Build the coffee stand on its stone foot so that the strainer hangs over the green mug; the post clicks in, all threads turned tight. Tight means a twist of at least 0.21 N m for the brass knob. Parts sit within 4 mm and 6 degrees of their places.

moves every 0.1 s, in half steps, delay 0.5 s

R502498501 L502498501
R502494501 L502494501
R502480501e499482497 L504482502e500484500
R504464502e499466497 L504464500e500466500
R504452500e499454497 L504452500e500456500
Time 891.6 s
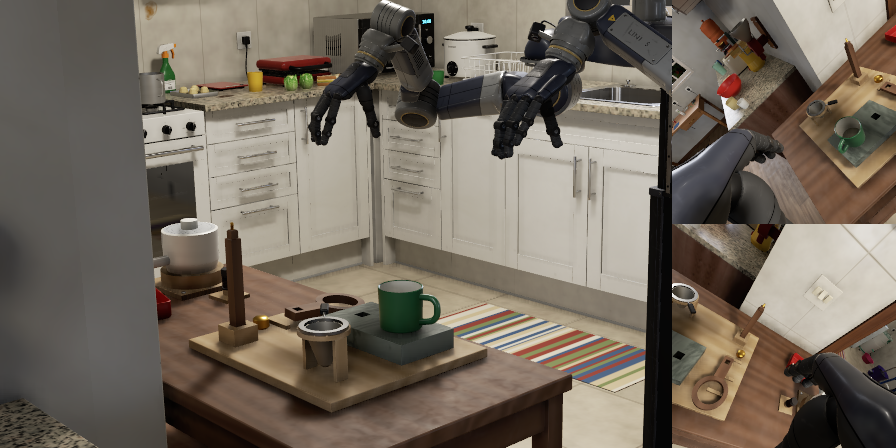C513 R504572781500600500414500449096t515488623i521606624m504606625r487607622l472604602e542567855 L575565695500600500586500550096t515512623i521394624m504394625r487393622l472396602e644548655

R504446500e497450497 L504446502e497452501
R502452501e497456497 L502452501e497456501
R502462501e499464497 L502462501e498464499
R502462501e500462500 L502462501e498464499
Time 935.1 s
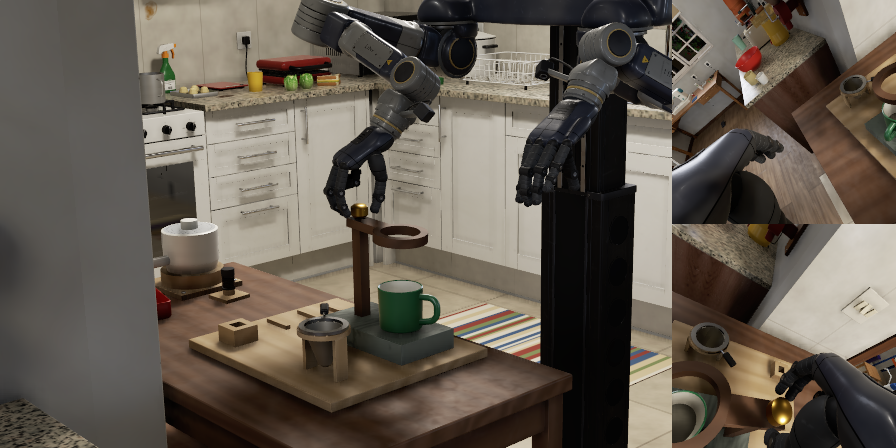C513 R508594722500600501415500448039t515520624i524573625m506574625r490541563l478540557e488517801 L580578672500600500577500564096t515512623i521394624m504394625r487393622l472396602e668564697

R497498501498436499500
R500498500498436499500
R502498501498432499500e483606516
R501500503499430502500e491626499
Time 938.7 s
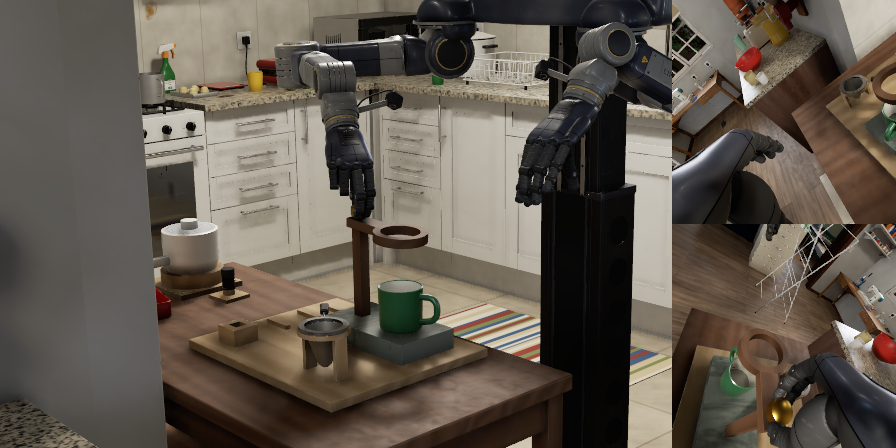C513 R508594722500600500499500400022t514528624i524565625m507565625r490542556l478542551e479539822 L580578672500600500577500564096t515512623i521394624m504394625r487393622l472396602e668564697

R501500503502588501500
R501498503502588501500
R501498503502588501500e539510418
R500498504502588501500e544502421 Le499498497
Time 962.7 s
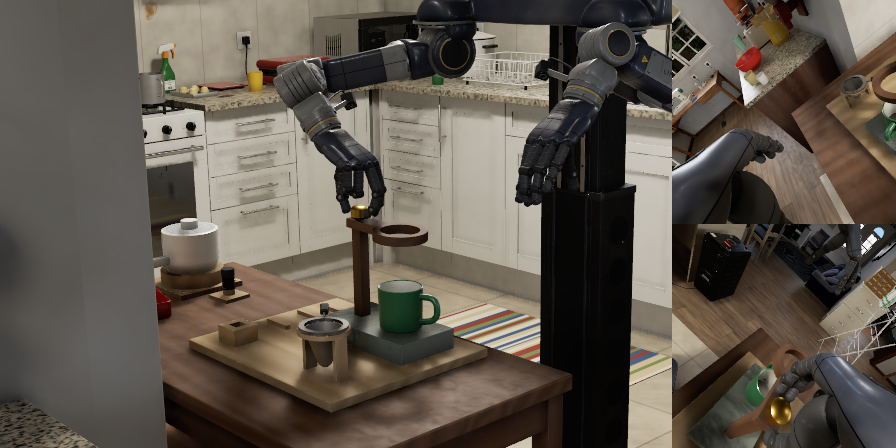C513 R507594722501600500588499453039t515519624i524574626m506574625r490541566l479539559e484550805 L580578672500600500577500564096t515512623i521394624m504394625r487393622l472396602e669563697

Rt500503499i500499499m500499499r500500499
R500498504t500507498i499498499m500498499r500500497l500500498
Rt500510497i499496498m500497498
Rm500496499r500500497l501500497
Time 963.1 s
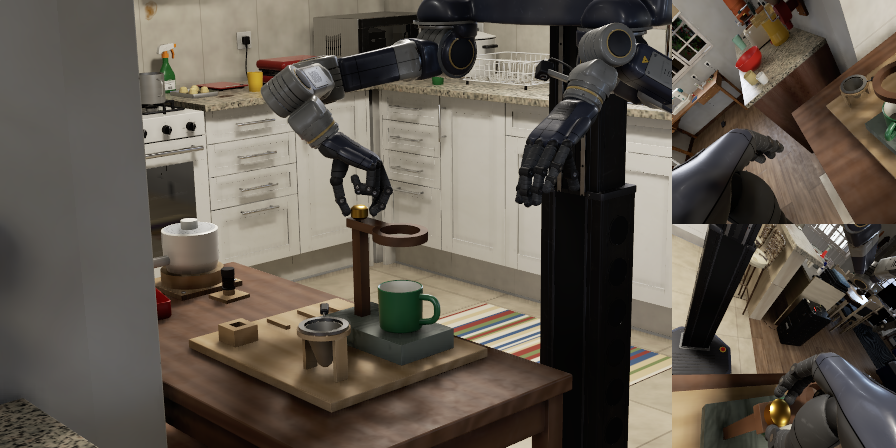C513 R508594722501600500599499516029t515524624i524568626m506568625r490541566l479539559e492546788 L580578672500600500577500564096t515512623i521394624m504394625r487393622l472396602e669564697

R501498503500508500500t500510498i500494499m500495499r500500497
R502498504500522500500l501500498
R502498504500544500500r500500497l500500498
R500498504500568500500t501510498l500500498e464514562
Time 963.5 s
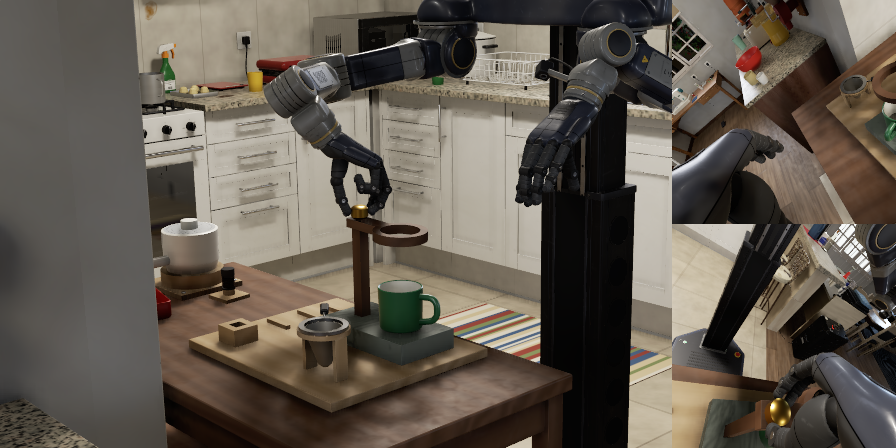C513 R507594722500600500597500524025t515526624i524566625m506566625r490541565l479539558e493546787 L580578672500600500577500564096t515512623i521394624m504394625r487393622l472396602e669563697

R500498504500582500500i499496499r499500497l500500498
R501500503500586500500e466514585
R501500503498586499500t503510498r500501497l500501498
R501498503498586499500e478498578
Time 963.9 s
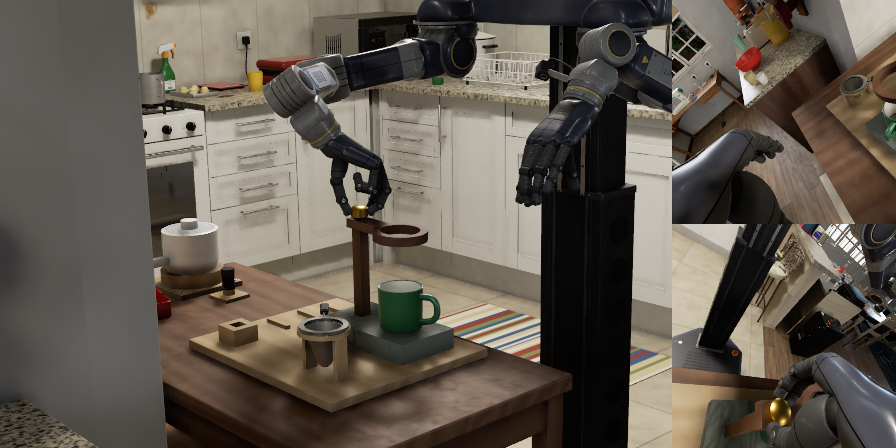C513 R508594722500600500599500513024t514526624i524565625m506565625r491540561l480539555e490547792 L580578672500600500577500564096t515512623i521394624m504394625r487393622l472396602e669564697

R501498503500586500500
R501500503500588500500
R501500503498584499500r499501499l500501499
R501498503498578499500
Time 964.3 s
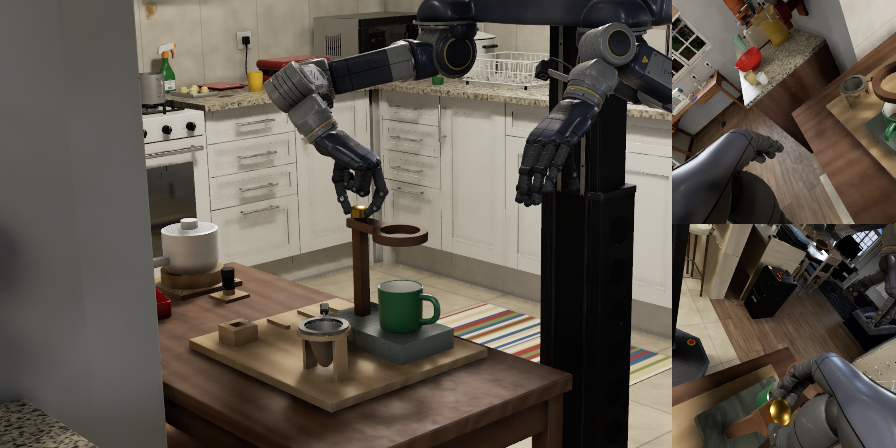C513 R507594722500600500589500454023t514527624i524565625m506565625r490540559l479539553e483550810 L580578672500600500577500564096t515512623i521394624m504394625r487393622l472396602e669564697

R501500503500576500500
R501500503500578500500
R501498503500578500500
R501500503500580500500
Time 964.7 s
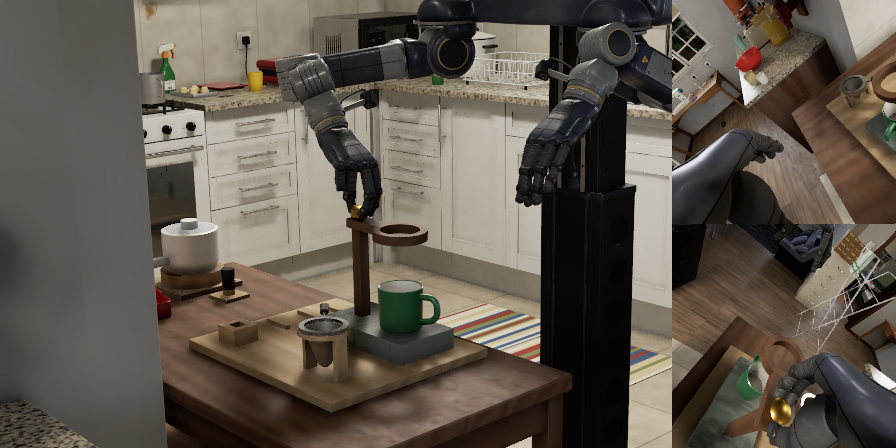C513 R507594722500600500536500407023t515527624i524565625m506565625r490541557l479541552e480545822 L580578672500600500577500564096t515512623i521394624m504394625r487393622l472396602e669564697

R501500503500586500500t503508498r500501500
R501498503500588500500e519496424
R501498503500588500500
R501498503500588500500e531498416
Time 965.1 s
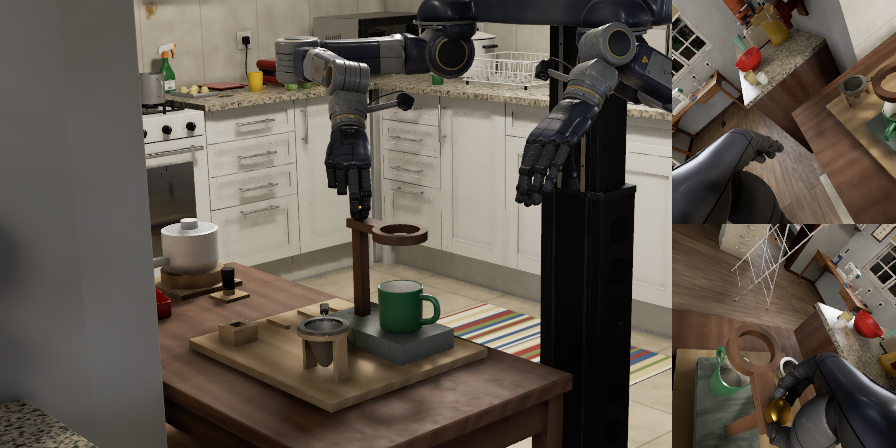C513 R508594722499600500479500402023t515527624i524565625m506566625r490542556l478541551e480537820 L580578672500600500577500564096t515512623i521394624m504394625r487393622l472396602e669564697

R501498503500588500500
R501498503500588500500e541508422
R501500503500586500500e543496428 Le498498496
R501500503500586500500e546470434
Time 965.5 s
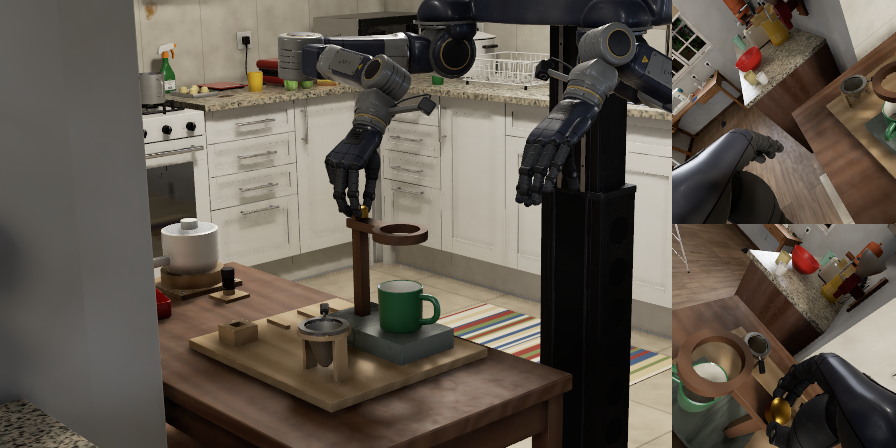C513 R507594722500600500424500435024t516527624i524566625m506565625r490543556l478541551e483537805 L580578672500600500577500564096t515512623i521394624m504394625r487393622l472396602e669563697

R500498504500586500500e550452439 Le497502498
R500498504500584500500e553450446
R501498503500580500500t501510498i498495499m500496498e552458454
R501496503500562500500e541474464
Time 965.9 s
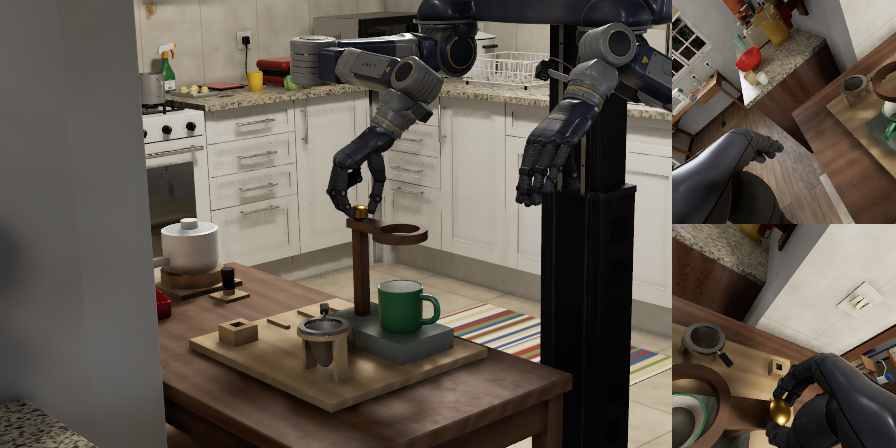C513 R508594722500600500401500487024t516527624i524565625m506565625r490543556l478541551e491537789 L580578672500600500577500564096t515512623i521394624m504394625r487393622l472396602e669563697

R500496504500540500500t501507498i499496499m500497499e527482479
R500498504t501502500i500498500m500499500
Rt501499500i501500500m500501500e508492495
Rt501498500i501502500m500502500e507490497
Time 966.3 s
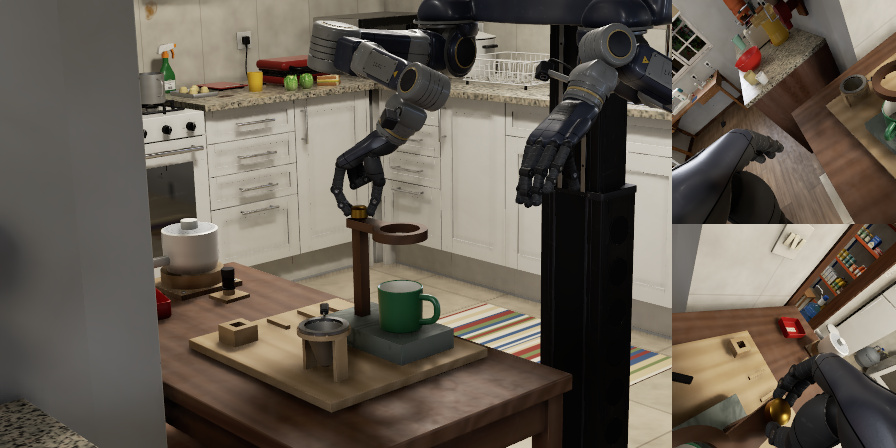C513 R508594722500600500413500549024t516527624i524565625m506565625r490543556l478541551e502527777 L580578672500600500577500564096t515512623i521394624m504394625r487393622l472396602e668564697

Rt501497500i500504500m500503500
R501498503500486500500t500496500i500505500m500504500e502484504
R501500503500468500500t499496500i500506500m500506500r500499502l500500503
R500500504500442500500t499497500i500504500r500498506l500499503
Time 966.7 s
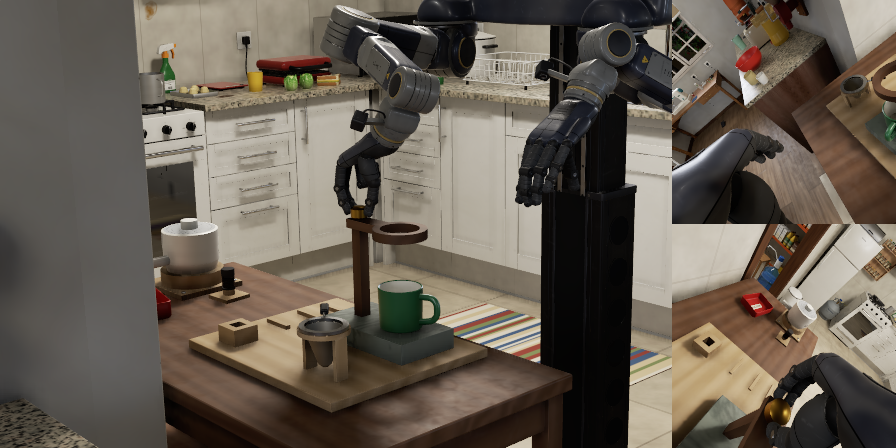C513 R507594722500600501428499569025t515526624i524566626m506566625r490543556l478541551e506524775 L580578672500600500577500564096t515512623i521394624m504394625r487393622l472396602e668564697

R500500504500416500500r500500505l501498506
R500498504498402499500i499501500r500499503l500499504
R500498504498398499500r500500502l500500503
R500498504500396500500r500500502l500500502e458472571
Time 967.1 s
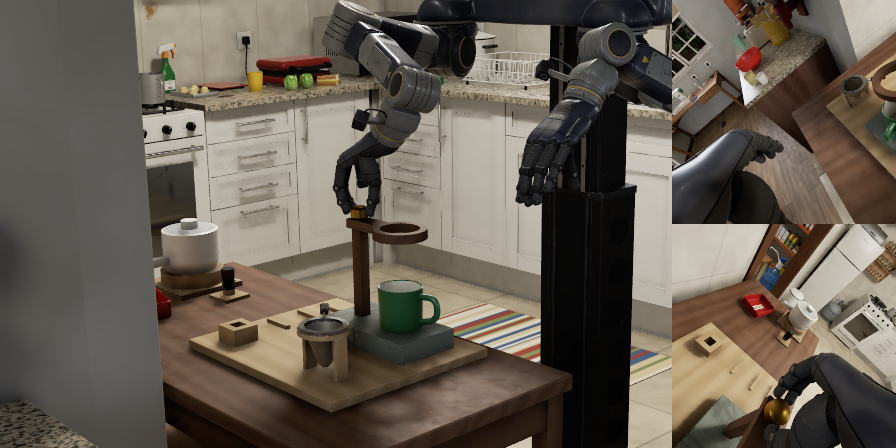C513 R508594722500600501422499563033t516522624i524570626m506570625r490543556l478541551e506521775 L580578672500600500577500564096t515512623i521394624m504394625r487393622l472396602e668564697

R502498504500396500500r500500502
R502500504500396500500r500500502
R501500503500398500500r500500502l501500501
R501500503498406499500r500500502
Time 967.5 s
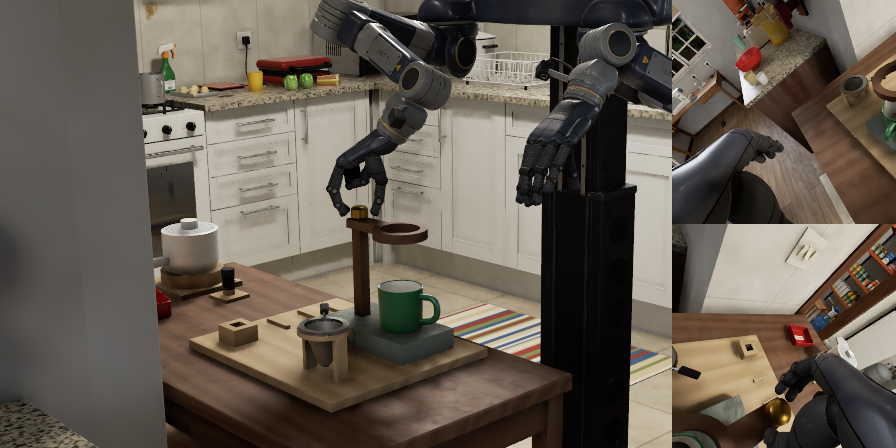C513 R507594722500600500400500504038t515520624i524574626m506573625r490541562l478540557e497515787 L580578672500600500577500564096t515512623i521394624m504394625r487393622l472396602e668564697

R500498504499416497500e479500567
R499498502501424498500r500499501e489496548
R498498499498432499500
R500500500498438499500
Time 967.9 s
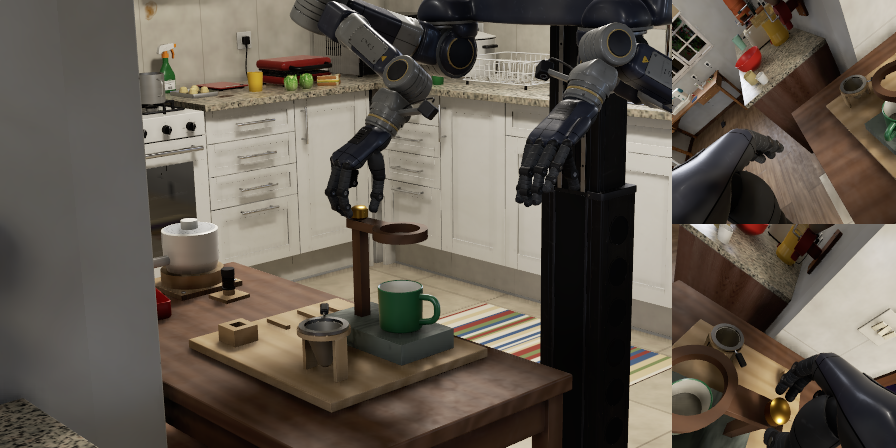C513 R508594722499600501427500432039t515520624i524574626m506573625r490541564l478539558e488513805 L580578672500600500577500564096t515512623i521394624m504394625r487393622l472396602e668564697

R499498502498438499500
R498498503500434500500e475610522
R498500503500430500500e481638507
R501500503500426500500e498632485
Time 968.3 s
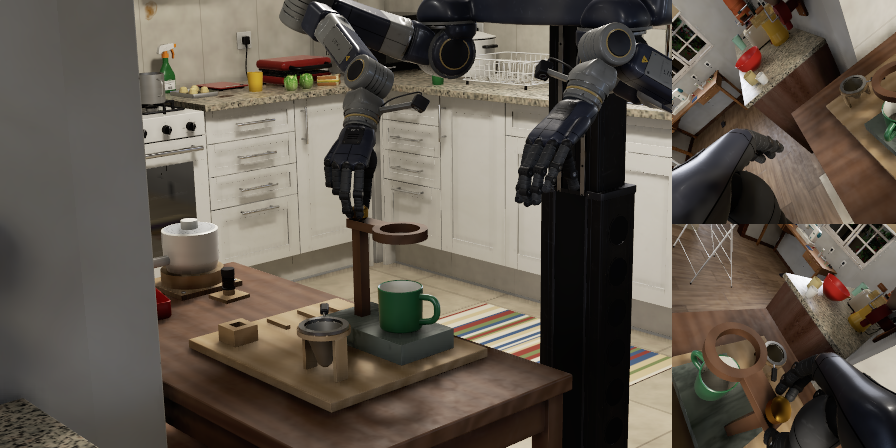C513 R508594722499600501481501402039t515520624i524574626m506573625r490540566l479540559e484515817 L580578672500600500577500564096t515512623i521394624m504394625r487393622l472396602e668564697

R501500503499414502500e513608456
R501502503499402502500
R502502504500396500500
R503498502500394500500t500504500i500495500m500496500e532488395
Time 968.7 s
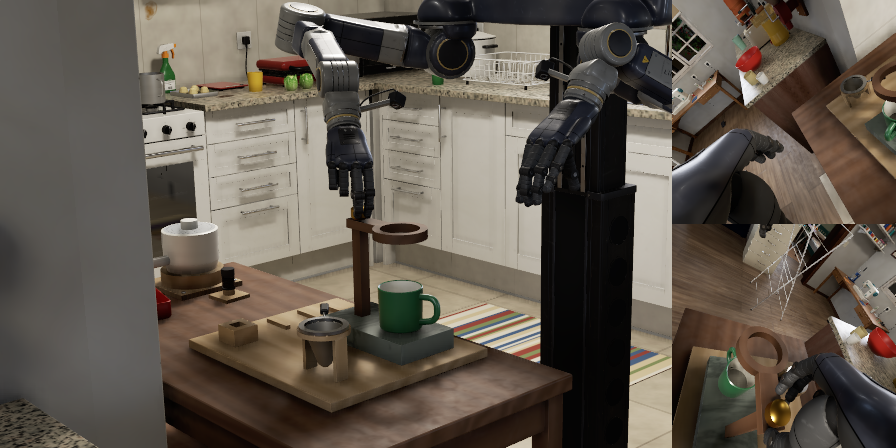C513 R507594722500600500535500406039t515520624i524574626m506573625r490540566l479540559e479536821 L580578672500600500577500564096t515512623i521394624m504394625r487393622l472396602e668564697

R502498501499398502500t500505500m500495500
R501496503499408502500t500505500i500494500
R500498504501430503500t500504500i500495500m500495500
R500498504501456503500t500501500i500499500m501500500
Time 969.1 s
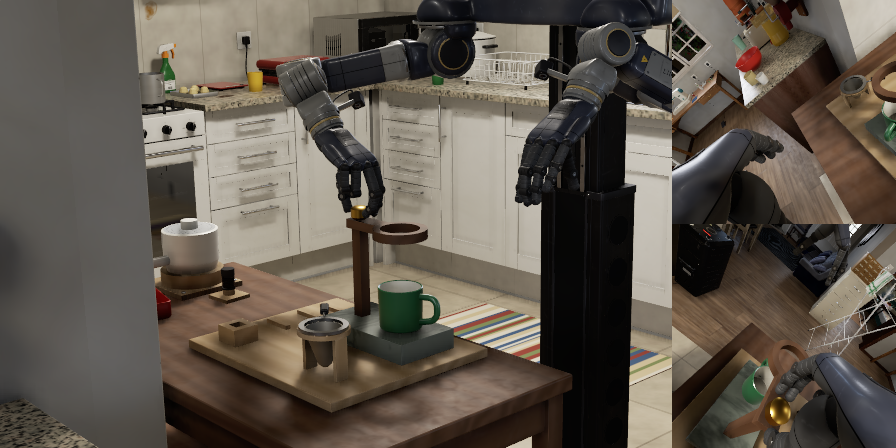C513 R507594722501600500587499451039t515520624i524574626m506573625r490540566l479540559e483551808 L580578672500600500577500564096t515512623i521394624m504394625r487393622l472396602e669564697

R500498504499480502500t500505499i500498499m500499499r500500499
R500498504499494502500t500509498i500497499m500498499r500500497l500500497
Rt500511497i499496499m500496499
Rr500500497
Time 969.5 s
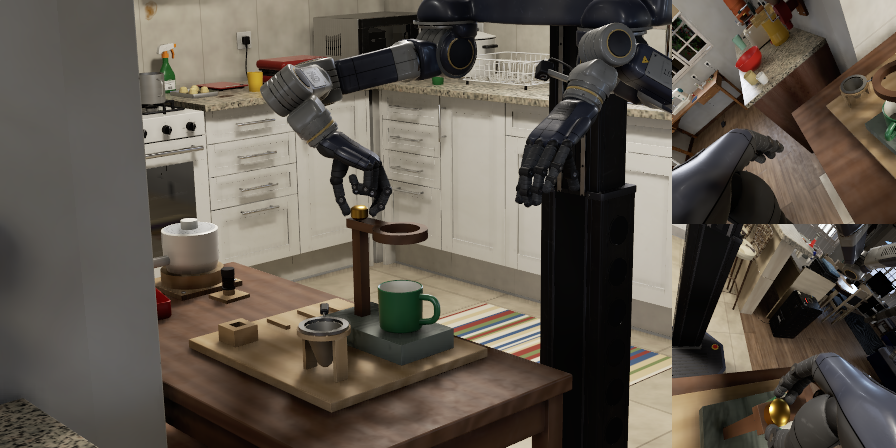C513 R508594722501600500599499510030t516524625i524568626m506569625r490540566l479540559e492547789 L580578672500600500577500564096t515512623i521394624m504394625r487393622l472396602e669564697

R501498503502502501500t501510498i499495499m500496499r500500497l501501498e503494495
R502498504500514500500i500494499l501501498e492496509
R502498504500532500500r500500497l500501498
R500498504500556500500t501511498r500500497l500500498
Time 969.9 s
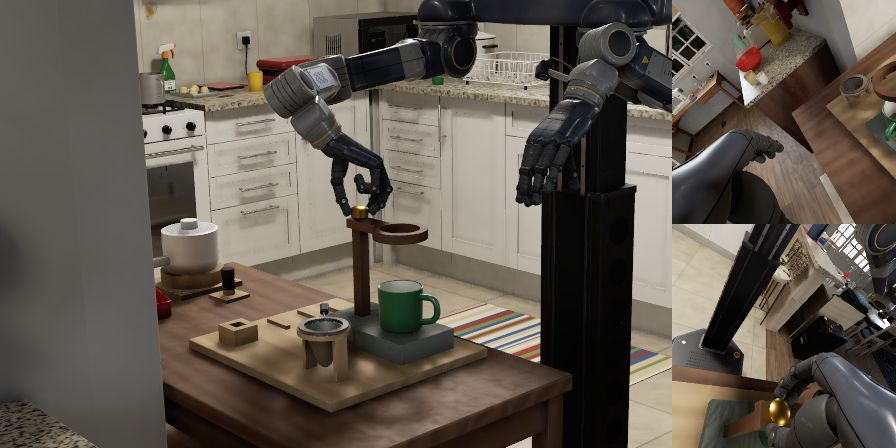C513 R507594722501600499597499524025t515526624i524566625m506567624r490540564l479540558e493547787 L580578672500600500577500564096t515512623i521394624m504394625r487393622l472396602e669564697

R500498504500576500500i499496499l500500498e462520573
R500498504499586502500t502511497r500501497l500501498
R501500503499588502500e468514589
R501500503498590499500t502509498l500501498
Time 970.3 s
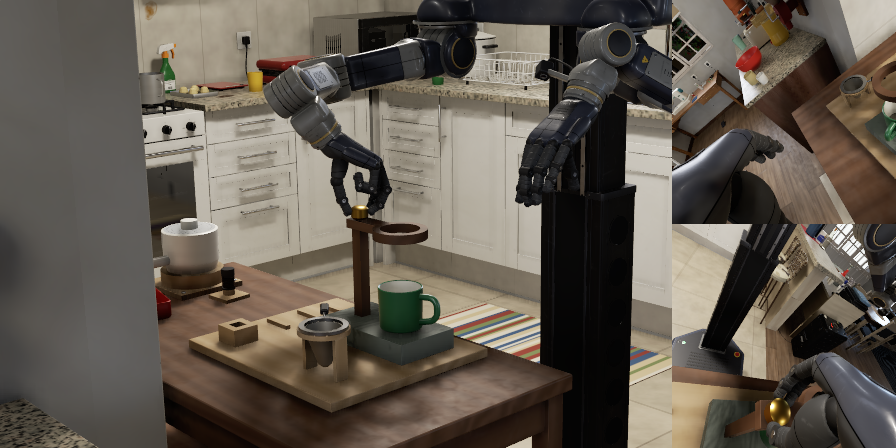C513 R508594722500600500599500513024t515526624i524565625m506566624r490540561l479541554e491547790 L580578672500600500577500564096t515512623i521394624m504394625r487393622l472396602e669564697

R501498503498590499500r500501499e480494574
R501498503498588499500t502510498
R501500503500586500500m500496499r499502499
R501500503500582500500t503510498e492454528
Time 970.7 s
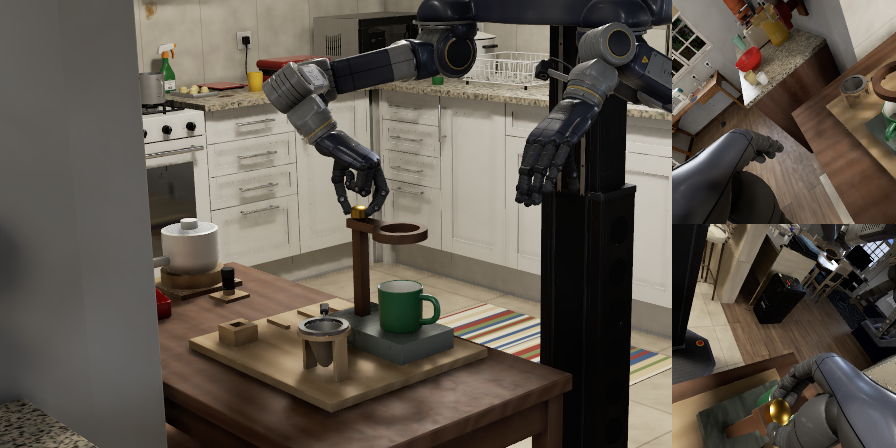C513 R507594722499600500592501461024t515527624i524565625m506566625r490541558l479541552e483550807 L580578672500600500577500564096t515512623i521394624m504394625r487393622l472396602e669564697

R502500504498580499500e496466514
R502500504499582497500e503512492
R499500502501586498500e505526473
R496500502500588500500t504508498m499494498
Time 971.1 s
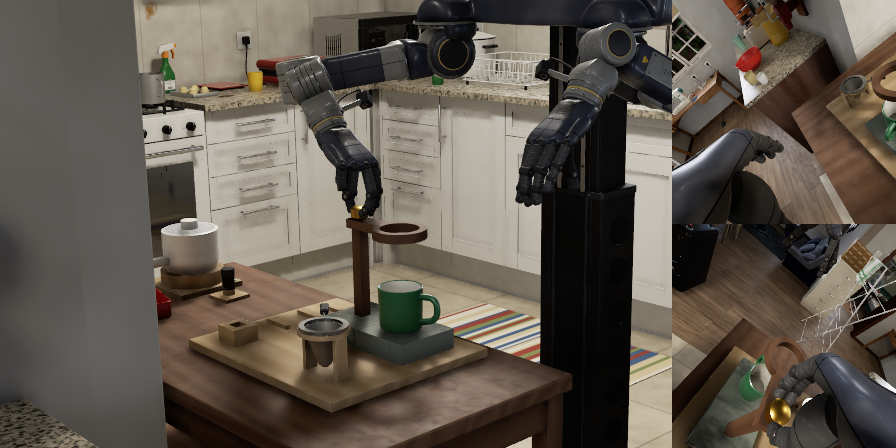C513 R507594722499600500548500412024t514527624i524565625m506566625r490542556l478542551e480547821 L580578672500600500577500564096t515512623i521394624m504394625r487393622l472396602e668564697

R496498502499588502500t503507498
R496496502499574502500t503505499i499497499
R499496502499554502500m500495498e512490451
R500496504500530500500t501503499i500498499m500498499
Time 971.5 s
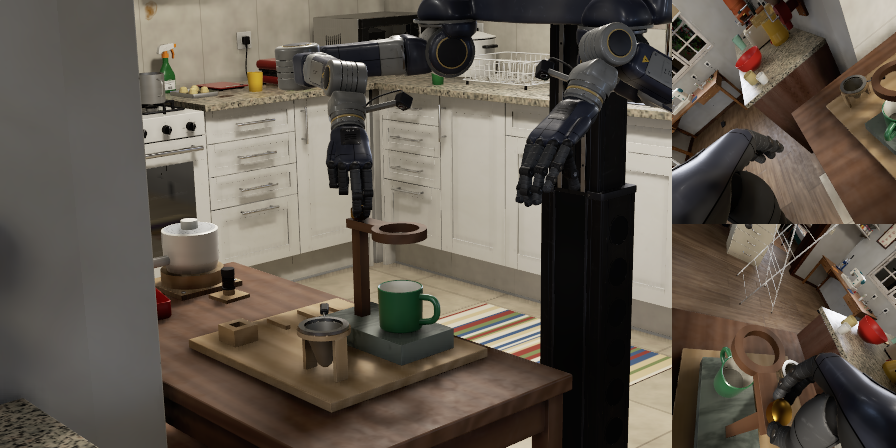C513 R508594722500600500490500401023t515528624i524565625m507568625r490543556l478542551e480546820 L580578672500600500577500564096t515512623i521394624m504394625r487393622l472396602e668564697

Rt499501500i501500500m500501500
R501498503t499499500i500501500m500503501
R501498503500502500500t499498500i500503500m500504500
R501498503500498500500t500497500i499504500m500505500
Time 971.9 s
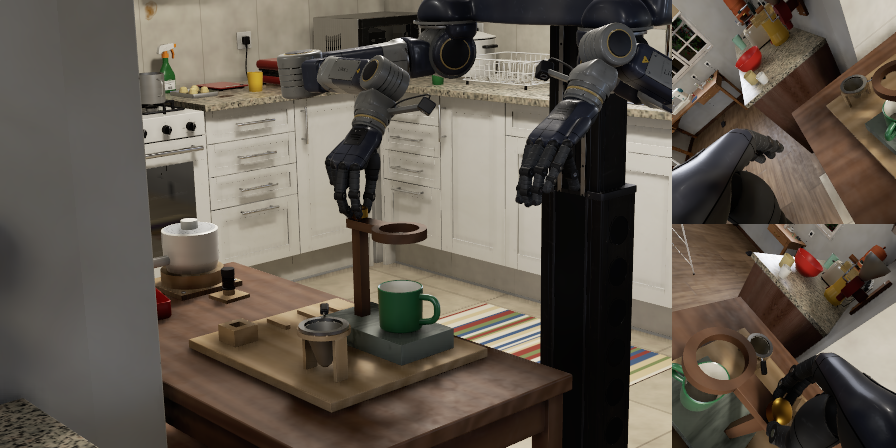C513 R508594722500600500434500425024t516527624i524565625m506566625r490543556l478542551e482545809 L580578671500600500577500564096t515512623i521394624m504394625r487393622l472396602e668564697

R501498503500490500500t500497500m500503500
R502500504500480500500i500503500r500498502l500499501
R502500504500470500500t500498500i500502500r500498506l501498505
R501500503500470500500r500500505l500498504
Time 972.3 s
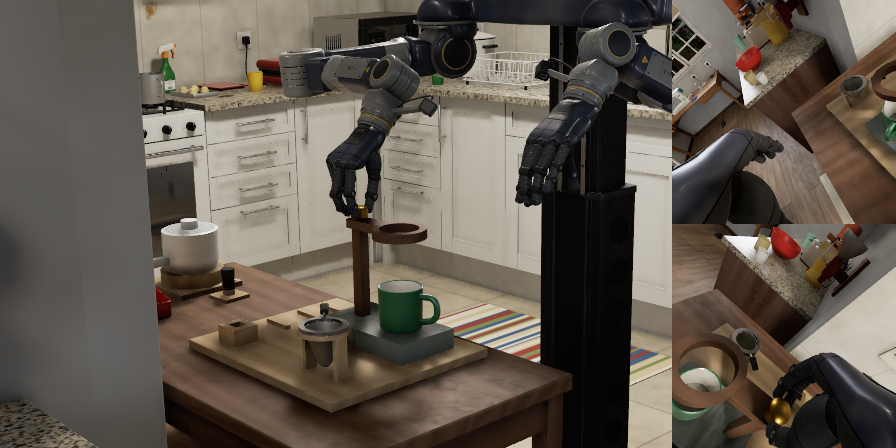C513 R507594722500600500430500429028t515525625i524567625m506569625r490543556l478542551e483545808 L580578672500600500577500564096t515512623i521394624m504394625r487393622l472396602e668564697

R498498503498478499500r500500503l501498504
R501498503498486499500r500500502l500499504
Rr500500502
Rr500500502l500501503
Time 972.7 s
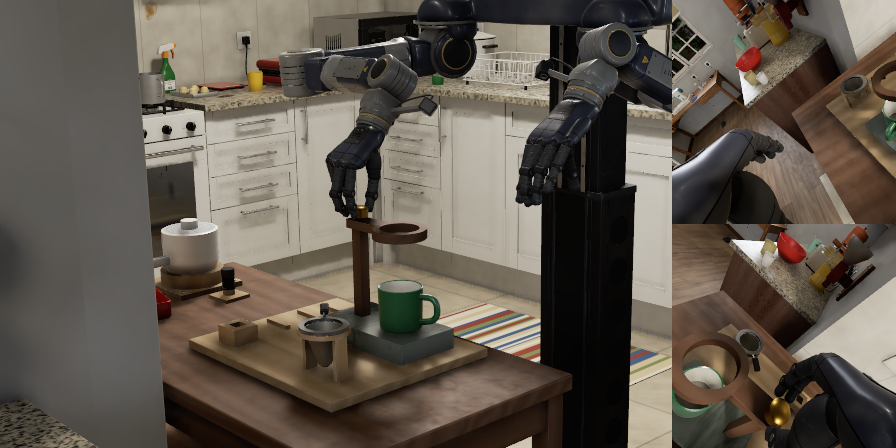C513 R508594722500600500441500419034t515523624i524571625m506572625r490541558l478541552e482545811 L580578672500600500577500564096t515512623i521394624m504394625r487393622l472396602e668564697

Rr500500502l501500502
Rr500500502
hold
R500500504r500499501
